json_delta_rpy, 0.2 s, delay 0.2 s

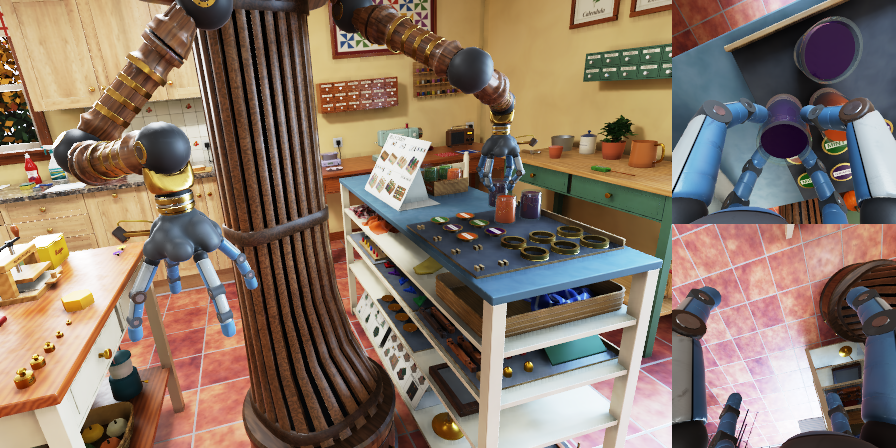R 376 -507 154, 0 0 -100, 0 100 0, 195, tips 0 -110 179, 109 0 179, 0 109 179, -109 0 179. L 387 622 123, 0 0 -100, 100 -7 0, 61, tips 0 41 178, 41 0 179, 0 -40 178, -40 0 178. Base. Camera 1030 -733 505, -71 62 -33, 68 73 -9

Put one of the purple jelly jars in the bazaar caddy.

{"right": {"position": {"x": -0.2, "y": 0.3, "z": 0.2}}, "left": {"position": {"x": -40.2, "y": 27.6, "z": 12.9}, "rotation": {"roll": 0.1, "pitch": 0.0, "yaw": 1.8}, "grip": 0.24}}
